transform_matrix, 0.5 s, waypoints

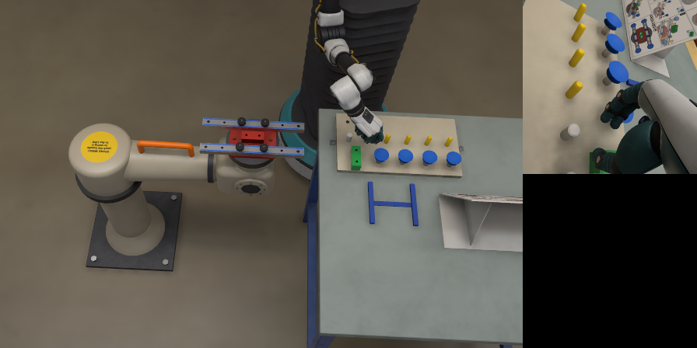R 525 -164 944, 0 0 -100, 64 77 0, 32, tips 15 23 124, 24 70 125, 6 70 126, -10 40 66, -21 39 59. Base. Camera 1409 -764 2524, -46 13 -88, 23 97 2
matrix: -0.766 0.642 0.004 0.525 0.642 0.766 0.000 -0.164 -0.003 0.003 -1.000 0.944; gripper: 0.032; thumb: 0.015 0.023 0.124; index: 0.024 0.070 0.125; middle: 0.006 0.070 0.126; ring: -0.010 0.040 0.066; little: -0.021 0.039 0.059
base: 0.000 0.000 0.000

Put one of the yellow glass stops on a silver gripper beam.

matrix: -0.766 0.642 0.003 0.524 0.642 0.766 -0.004 -0.167 -0.005 -0.001 -1.000 0.943; index: 0.024 0.070 0.126; ring: -0.010 0.040 0.067; little: -0.021 0.039 0.060
base: -0.017 0.054 0.073
